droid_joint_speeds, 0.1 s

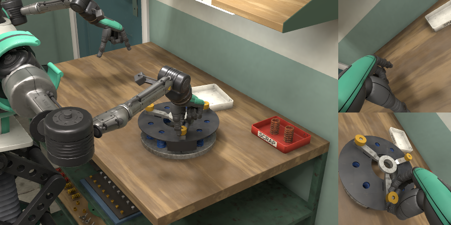R joints 124 98 -117 120 95 -56 -13, 429 -346 95, -3 0 -100, 84 55 -2, 19, tips 15 28 124, 24 61 125, 7 63 125, -10 42 57, -22 41 52. L joints 76 56 -60 126 53 -89 62, 485 155 146, 0 -1 -100, -100 0 0, 72, tips 16 13 123, 15 -106 124, 6 -43 74, -10 -40 66, -22 -39 59. Torso joints 238. Base. Camera -248 -1308 796, 48 73 -48, 83 -55 0

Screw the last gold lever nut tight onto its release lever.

[-0.21, -0.06, 0.14, 0.54, -1.59, -0.43, 2.84, 0.96, 0.000, 0.000, 0.000, 0.000, 0.000, 0.000, 0.000, 0.000, 0.000, 0.000, 0.000, 0.000, 0.000, 0.000, 0.000, 0.00, 0.00, 0.00, 0.00, 0.00, 0.00, 0.00, 0.25, 0.000, 0.000, 0.000, 0.000, 0.000, 0.000, 0.000, 0.000, 0.000, 0.000, 0.000, 0.000, 0.000, 0.000, 0.000, 0.000, 0.000, 0.000, 0.00]
